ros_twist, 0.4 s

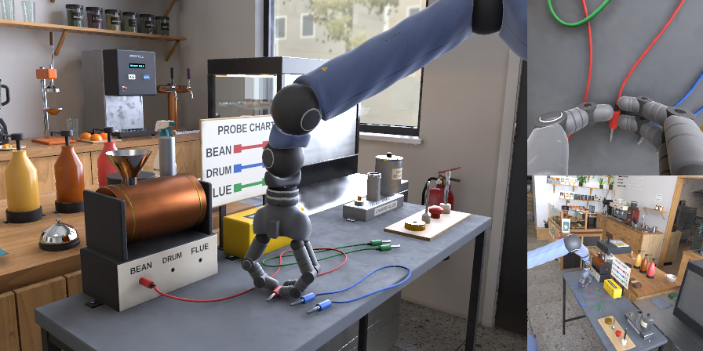R 737 -28 2, 0 1 -100, -87 -49 -1, 5, tips 0 -14 157, 15 13 159, -15 14 160. Base. Camera 87 552 397, 76 -63 -19, -64 -77 1

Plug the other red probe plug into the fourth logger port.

twist: {linear: {x: 0.007, y: -0.014, z: 0.055}, angular: {x: 0.00, y: 0.01, z: -0.09}}
gripper: {position: 0.000}
thumb: {thumb_x: 0.000, thumb_y: 0.016, thumb_z: -0.011}
index: {index_x: 0.000, index_y: -0.011, index_z: -0.006}
middle: {middle_x: 0.000, middle_y: -0.012, middle_z: -0.008}
cmd_vel: {linear: {x: 0.000, y: 0.000}, angular: {z: 0.000}}
